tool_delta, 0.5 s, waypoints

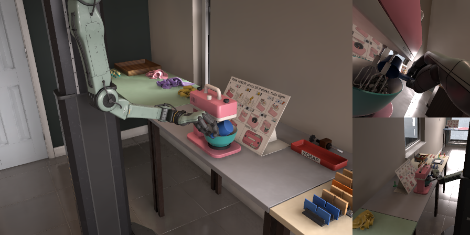R 146 626 1291, 65 67 -36, 53 -74 -42, 2, tips 19 45 148, 31 66 149, 8 66 149, -13 51 67. Base. Camera 1549, -1 39 92, 100 3 0

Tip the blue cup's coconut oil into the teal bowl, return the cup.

R499500500500500500498t504534484i497486494m499486494r500500500 B500500500
